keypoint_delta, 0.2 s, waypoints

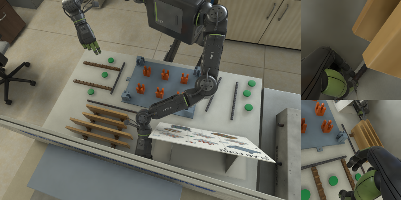R -355 724 679, 0 100 0, 41 0 -91, 49, tips 15 15 124, 23 79 125, 7 78 125, -10 40 66, -21 39 59. L -98 899 124, 28 88 -38, 38 26 89, 0, tips 14 -37 124, 16 -57 126, 7 -44 69, -10 -41 62, -21 -40 56. Base. Camera 916, -8 89 44, 100 9 0

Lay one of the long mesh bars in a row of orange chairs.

R500500500498499504503500496t500499500i500501500m500500500r500500499l500500500 L492497499486509520483509511t502493498i501508498m500500500r500500500l500500500
